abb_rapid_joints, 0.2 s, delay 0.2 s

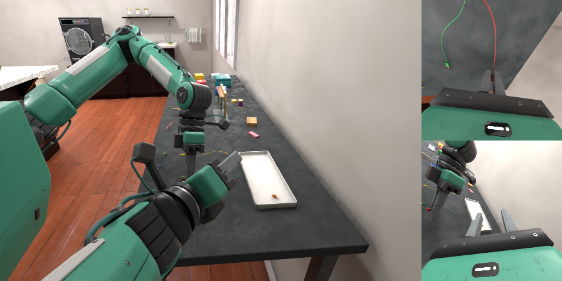R joints 127 37 -128 131 -20 -36 87, 550 7 197, 62 78 -8, 57 -38 73, 44. L joints -53 135 55 116 131 -58 57, 483 141 73, -13 -38 -91, 12 -92 37, 7. Torso joints 496. Camera 479 -327 436, 11 87 -48, 99 -13 -1
T_ROB_R: MoveAbsJ [127.2,36.5,-128.0,130.5,-19.9,-36.1,86.5], vmax, fine, tool0;
T_ROB_R: g_MoveTo 44.0;
T_ROB_L: MoveAbsJ [-52.7,135.1,54.7,116.2,131.0,-58.3,56.9], vmax, fine, tool0;
T_ROB_L: g_MoveTo 6.6;
Set_torso [495.9];

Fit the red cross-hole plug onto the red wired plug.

T_ROB_R: MoveAbsJ [127.2,36.5,-128.0,130.6,-19.9,-36.2,86.5], vmax, fine, tool0;
T_ROB_L: MoveAbsJ [-49.9,143.1,51.8,119.6,122.0,-59.6,58.4], vmax, fine, tool0;
T_ROB_L: g_MoveTo 0.0;
